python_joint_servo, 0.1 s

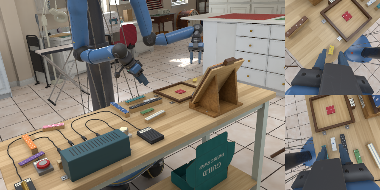R joints -1 -14 118 31 -92 -68, 378 -99 129, 16 51 -84, 96 -29 0, 41. L joints 43 5 98 33 -111 -98, 415 371 128, 23 -48 -85, -90 -43 0, 41. Torso joints 773. Camera 1307 -1098 585, -64 68 -36, 74 66 -8
right.servo_j([-0.010, -0.253, 2.067, 0.535, -1.614, -1.184])
right.gripper.move(0.041)
left.servo_j([0.746, 0.090, 1.716, 0.571, -1.931, -1.703])
left.gripper.move(0.041)
torso.move(0.773)

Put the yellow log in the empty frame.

right.servo_j([-0.011, -0.251, 2.084, 0.535, -1.630, -1.174])
left.servo_j([0.746, 0.093, 1.735, 0.575, -1.949, -1.691])
torso.move(0.747)
